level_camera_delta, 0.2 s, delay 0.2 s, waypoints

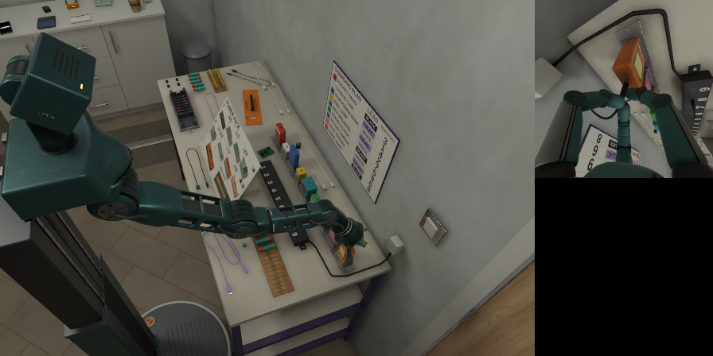R 296 1154 691, 23 91 35, -83 -1 56, 2, tips 0 -8 136, 11 6 153, -7 4 137. Base. Camera 1298, 1 77 64, 100 -1 0

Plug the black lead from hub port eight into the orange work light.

R498502498505500498498t500509494i499499500m511493491 B500500500
